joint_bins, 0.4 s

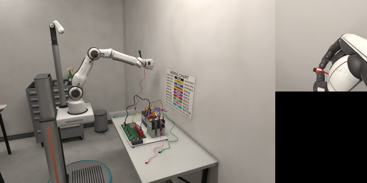R joints 1 23 86 81 52 -35, 805 224 576, 13 97 -20, 99 -14 -4, 1, tips 24 50 154, 26 80 157, 9 64 89, -14 60 80, -31 59 73. Torso joints 591. Base. Camera 69 -1474 814, 34 90 -29, 94 -35 -1

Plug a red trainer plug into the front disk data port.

128 128 127 127 128 129 0 128 128 128 128 128 128 128 128 128 128 128 128 128 128 128 128 128 128 128
